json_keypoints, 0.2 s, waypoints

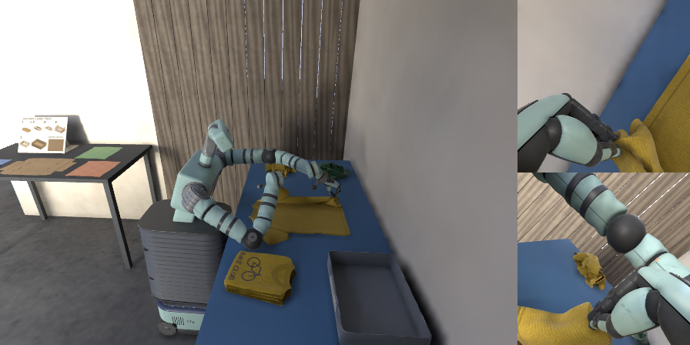R 475 45 125, 3 44 -90, 1 90 44, 0, tips 11 34 105, 17 35 103, 3 40 106. L 790 52 74, 18 22 -96, -98 7 -17, 0, tips 14 -31 105, 18 -42 106, 4 -40 104. Base. Camera 542 -1345 848, -10 90 -42, 99 10 -2
{"right": {"points": [472.1, -7.9, 233.1, 475.1, 35.6, 120.9, 475.4, 53.6, 129.7], "thumb": [11.1, 33.6, 104.5], "index": [17.1, 35.3, 103.0], "middle": [2.8, 40.3, 106.0]}, "left": {"points": [768.1, 26.5, 188.9, 780.3, 53.1, 72.1, 800.0, 51.7, 75.6], "thumb": [13.5, -31.4, 105.1], "index": [18.4, -42.3, 105.6], "middle": [4.1, -39.8, 104.5]}, "base": [0.0, 0.0, 0.000]}

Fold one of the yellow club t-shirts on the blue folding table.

{"right": {"points": [472.6, -7.7, 232.8, 475.6, 35.8, 120.5, 475.9, 53.8, 129.3], "thumb": [17.7, 69.8, 81.7], "index": [14.7, 16.2, 90.5], "middle": [5.2, 25.1, 96.6]}, "left": {"points": [768.3, 26.5, 188.5, 780.6, 53.1, 71.7, 800.2, 51.7, 75.2], "thumb": [18.0, -69.6, 82.4], "index": [14.0, -15.8, 89.7], "middle": [4.1, -28.6, 97.3]}, "base": [-0.1, 0.1, -0.001]}
